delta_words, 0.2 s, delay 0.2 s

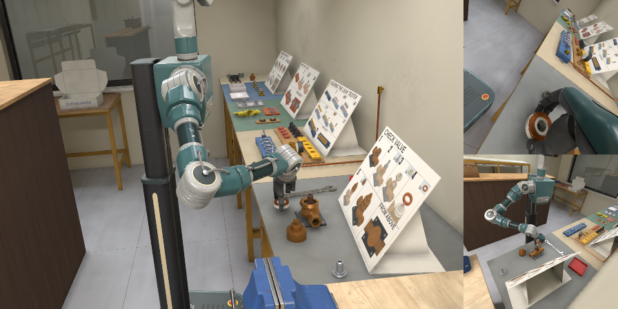R 125 656 1287, 0 100 0, 0 0 100, 44, tips 15 16 124, 24 74 125, 6 76 125, -10 42 56, -22 42 51. Base. Camera 684, -2 34 94, 100 6 0

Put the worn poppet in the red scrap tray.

R down 14 away 1 tipaway 0 close 15t501512498i499494499m500493498r500500500l500500500 B500500500
